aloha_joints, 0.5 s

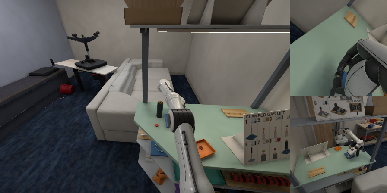R joints -6 60 42 -71 105 65, 799 -67 33, -8 -3 -100, 3 -100 3, 6, tips 24 46 155, 26 84 157, 9 63 92, -14 60 82, -31 58 75. Torso joints 426. Base. Camera 31 163 692, 83 6 -56, 7 -100 0
[-0.101, 1.045, 0.736, -1.243, 1.824, 1.135, 0.04, 0.024, 0.046, 0.155, 0.026, 0.084, 0.157, 0.009, 0.063, 0.092, -0.014, 0.060, 0.082, -0.031, 0.058, 0.075, 0.426, 0.000, 0.000, 0.000]

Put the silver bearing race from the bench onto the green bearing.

[-0.100, 1.043, 0.706, -1.261, 1.862, 1.095, 0.00, 0.025, 0.049, 0.153, 0.026, 0.080, 0.155, 0.009, 0.063, 0.092, -0.014, 0.060, 0.081, -0.030, 0.058, 0.075, 0.426, 0.000, 0.000, 0.000]
